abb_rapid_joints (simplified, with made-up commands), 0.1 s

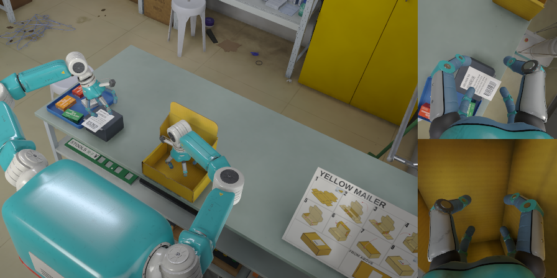R joints 89 15 -76 69 -102 83 -63, 513 25 836, 15 -1 -99, 70 -71 11, 76, tips 0 -44 123, 45 0 123, 0 45 123, -44 0 123. L joints 60 86 -42 101 -72 81 -78, 471 370 977, 17 -34 -93, -36 -90 26, 75, tips 0 44 123, 44 0 123, 0 -44 123, -44 0 123. Torso joints 366. Base. Camera -331 -502 2072, 61 31 -73, 53 -84 9
T_ROB_R: MoveAbsJ [88.9,14.6,-75.7,68.9,-101.9,83.4,-62.8], v10, fine, tool0;
T_ROB_R: g_MoveTo 76.0;
T_ROB_R: Set_thumb [0.0,-44.4,123.1];
T_ROB_R: Set_index [44.9,0.0,123.2];
T_ROB_R: Set_middle [0.0,45.0,122.8];
T_ROB_R: Set_ring [-44.4,0.0,123.1];
T_ROB_L: MoveAbsJ [59.6,85.5,-41.5,101.3,-71.6,81.3,-78.2], v10, fine, tool0;
T_ROB_L: g_MoveTo 75.2;
T_ROB_L: Set_thumb [0.0,44.4,123.0];
T_ROB_L: Set_index [44.2,0.0,122.9];
T_ROB_L: Set_middle [0.0,-44.3,122.8];
T_ROB_L: Set_ring [-44.2,0.0,123.0];
Set_torso [365.9];
Set_base [0.0,0.0,0.0];

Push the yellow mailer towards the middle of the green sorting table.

T_ROB_R: MoveAbsJ [88.9,14.6,-75.7,68.8,-101.9,83.4,-62.8], v50, fine, tool0;
T_ROB_R: g_MoveTo 76.4;
T_ROB_R: Set_index [45.2,0.0,123.4];
T_ROB_R: Set_middle [0.0,45.6,123.0];
T_ROB_R: Set_ring [-44.8,0.0,123.1];
T_ROB_L: g_MoveTo 76.1;
T_ROB_L: Set_thumb [0.0,45.1,122.8];
T_ROB_L: Set_index [44.5,0.0,122.9];
T_ROB_L: Set_middle [0.0,-44.4,122.8];
T_ROB_L: Set_ring [-44.8,0.0,123.0];
Set_base [8.6,0.0,0.0];
